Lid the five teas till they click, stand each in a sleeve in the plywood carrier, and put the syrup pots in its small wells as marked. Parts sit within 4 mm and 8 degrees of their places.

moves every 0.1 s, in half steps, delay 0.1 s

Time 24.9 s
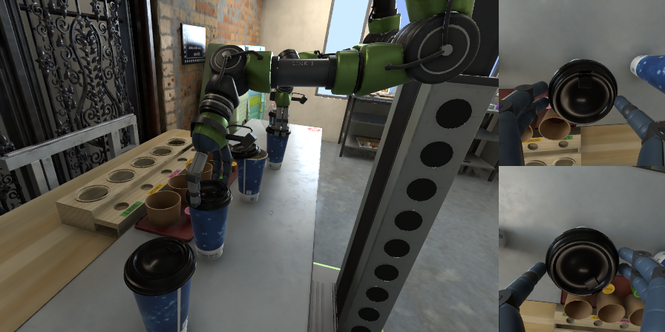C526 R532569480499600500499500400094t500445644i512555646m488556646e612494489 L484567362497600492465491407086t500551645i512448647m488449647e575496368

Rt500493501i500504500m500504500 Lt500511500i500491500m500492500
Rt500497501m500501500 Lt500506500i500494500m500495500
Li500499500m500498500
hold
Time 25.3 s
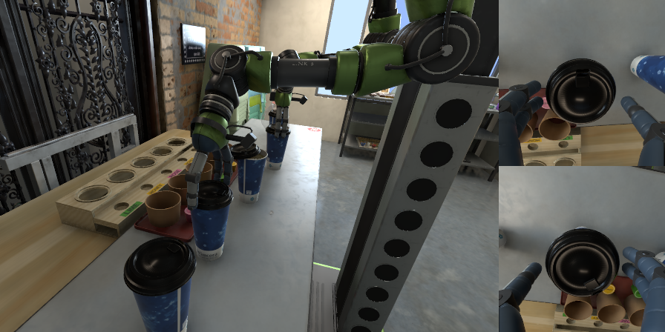C526 R532569480499600500499500400106t500438645i512560646m488561646e612494489 L484567362497600492465492407105t500562645i512439647m488441647e575496368

R502490499 L502490499
R500476500 L502476499
R496450499 L503450505
R486424502500496500500t500502500i500498500m500498500 L506424517500502500500
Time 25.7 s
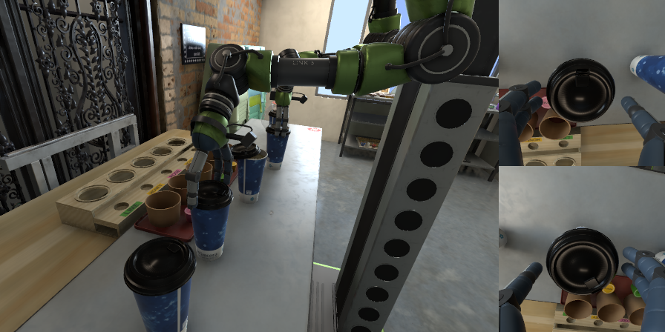C526 R532568480499600500499500400105t500438645i512560646m488560646e612493489 L484566362497600492465492407104t500562645i512439647m488440647e576496368

R464424505500486500500t500505501i500496501m500496501 L517426547502508499500
R439440512500472500500t500501500i500498500m500498500 L528446582503516497500
R415464516502462499500t500506501i500495501m500495501 L537472610503520497500
R399478518502456499500t500500499i500499500m500499500 L539488624505522497500
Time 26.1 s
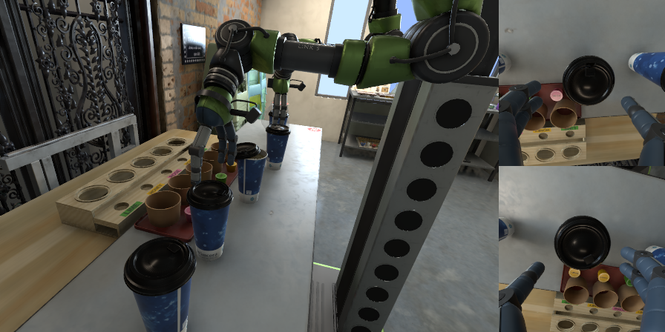C526 R528557481499600500505500400099t500441646i512558647m488558647e611494487 L486555368497600493462492408104t500562645i512440647m488440647e578496366

R393488520502452499500 L540496630505524497500
R392490520500452500500t500498500 L541500632507524496500
R392490520500452500500 L543502633507524496500
R392490520501452502500 L543502633507524496500
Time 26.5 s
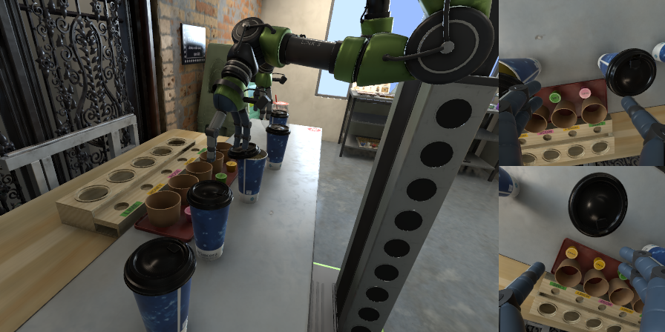C526 R511554483500600500529500404098t500442645i512557647m488556647e601497482 L492554388498600495450494413104t500562645i512440647m488440647e574496359

R393490520501454502500 L545500631507524496500
R397490519501456502500 L541500626507522496500
R415492516501462502500 L536500604505518497500
R435492513501472502500 L527500580505514497500
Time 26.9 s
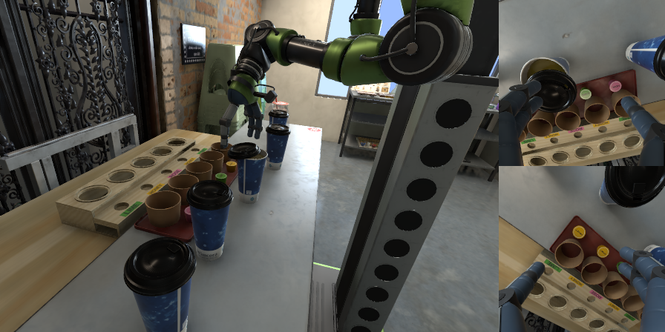C526 R494553486501600500553499415098t500441646i512557647m488556647e589499479 L499554408499600498440498420104t500562645i512440647m488440647e566497358

R463494508501482502500 L519500549
R482496503 L511500526
hold
hold
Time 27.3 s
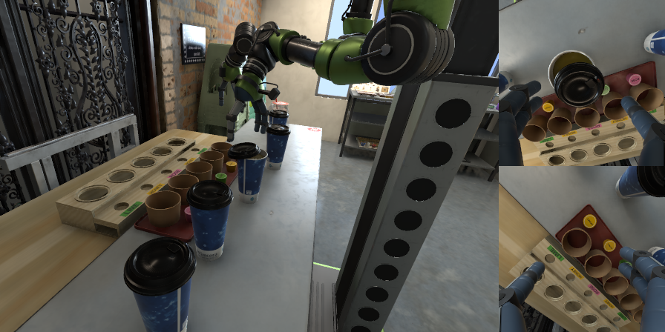C526 R485552488500600500563500423098t500441646i512557647m488556647e583499479 L502554419500600500435500424104t500562645i512440647m488440647e562498361

hold
hold
L496506501498500494500
L492514502499500488500
